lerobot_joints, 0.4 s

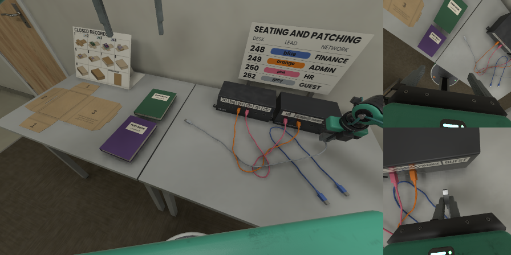R joints 94 96 -106 110 -104 67 -138, 459 -598 68, 24 -10 -97, -41 -91 -1, 13. L joints 111 20 -74 80 -72 115 -113, 573 69 453, 0 0 -100, 0 -100 0, 110. Torso joints 544. Base. Camera 132 -12 583, 66 -8 -75, -12 -99 0
{"right_j1.pos": 94.1, "right_j2.pos": 95.6, "right_j3.pos": -106.4, "right_j4.pos": 109.9, "right_j5.pos": -104.4, "right_j6.pos": 66.6, "right_j7.pos": -138.2, "right_grip.pos": 12, "left_j1.pos": 111.4, "left_j2.pos": 20.1, "left_j3.pos": -73.9, "left_j4.pos": 80.5, "left_j5.pos": -72.3, "left_j6.pos": 115.4, "left_j7.pos": -112.8, "left_grip.pos": 100, "t1.pos": 543.9, "forward.pos": 0.0, "left.pos": 0.0, "turn_left.pos": 0.0}

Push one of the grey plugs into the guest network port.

{"right_j1.pos": 92.1, "right_j2.pos": 93.3, "right_j3.pos": -106.6, "right_j4.pos": 102.2, "right_j5.pos": -103.0, "right_j6.pos": 63.6, "right_j7.pos": -140.7, "right_grip.pos": 0, "left_j1.pos": 111.4, "left_j2.pos": 20.2, "left_j3.pos": -73.9, "left_j4.pos": 80.5, "left_j5.pos": -72.3, "left_j6.pos": 115.4, "left_j7.pos": -112.7, "left_grip.pos": 100, "t1.pos": 544.0, "forward.pos": -0.1, "left.pos": 0.0, "turn_left.pos": 0.0}
